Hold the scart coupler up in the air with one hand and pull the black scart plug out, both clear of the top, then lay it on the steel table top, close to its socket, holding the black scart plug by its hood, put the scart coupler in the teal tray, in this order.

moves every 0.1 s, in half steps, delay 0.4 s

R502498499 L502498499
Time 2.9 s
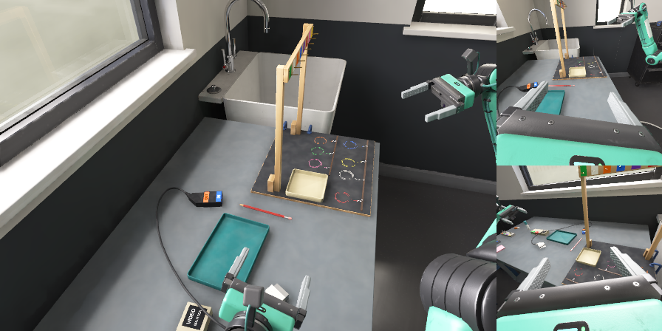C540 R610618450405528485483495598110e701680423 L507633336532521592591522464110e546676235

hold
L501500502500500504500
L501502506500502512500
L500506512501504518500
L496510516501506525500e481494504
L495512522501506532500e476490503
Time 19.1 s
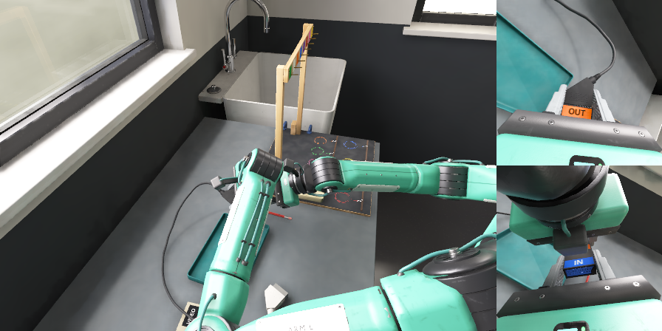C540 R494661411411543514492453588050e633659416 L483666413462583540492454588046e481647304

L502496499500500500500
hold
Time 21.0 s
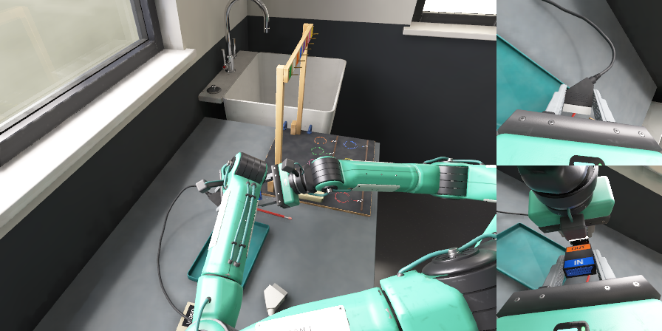C540 R494661411411543514491453588050e634658416 L473668413461583540491453588046e481645302

R527498495 L478520506483504510500
R536496494 L467528508477506516500
R543496493 L462536511474506518500
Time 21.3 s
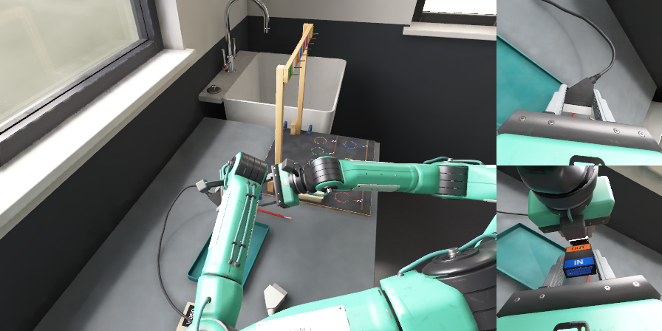C540 R494661411411543514491453588050e634659416 L473669413460583540491454588046e481646303

R545498494 L460538510471506518500
R546498491 L463538508471506518500
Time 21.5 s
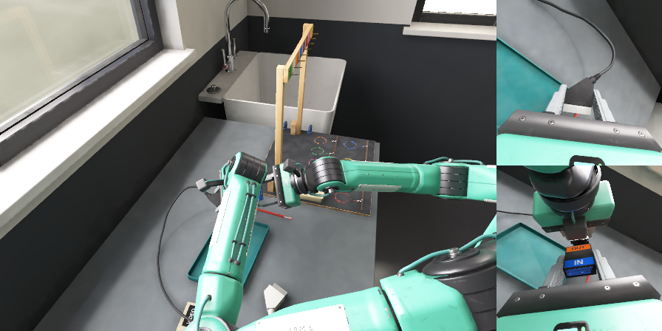C540 R496661410411543514491453588050e636660417 L471670414459584536494458591046e481647306

R544498492 L469538507472506519500
R543496490 L480540502475504517500
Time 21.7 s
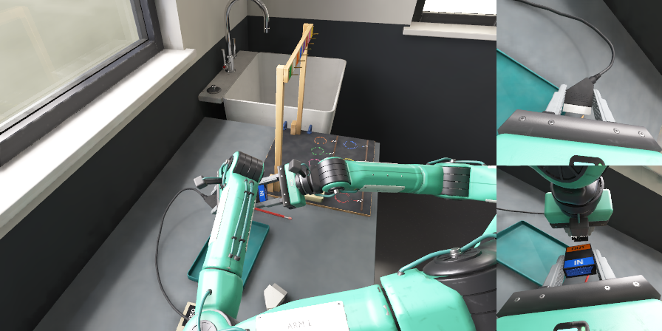C540 R500661410411543514491453588050e639662419 L467675415454584529498467594046e482648310

R540498492 L490538499479504515500
R530498496 L495532496483504510500
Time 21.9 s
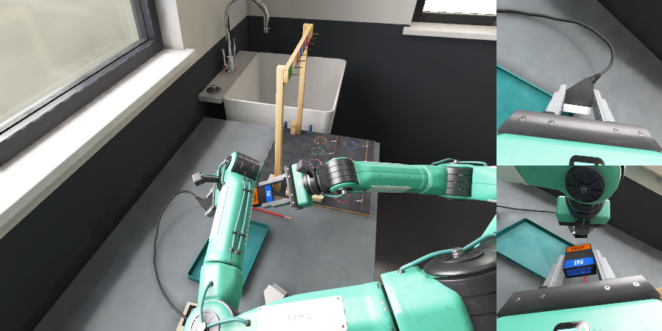C540 R504661409411543514491453588050e641663419 L464678416451584523501475597046e482649312

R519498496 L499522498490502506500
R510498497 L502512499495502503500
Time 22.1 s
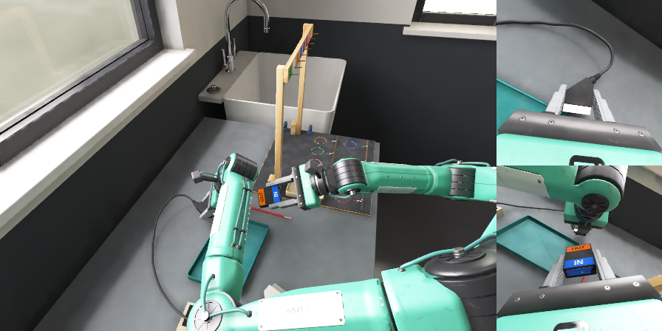C540 R510661408411543514491453588050e647665421 L459684417444582513506488599046e484651318

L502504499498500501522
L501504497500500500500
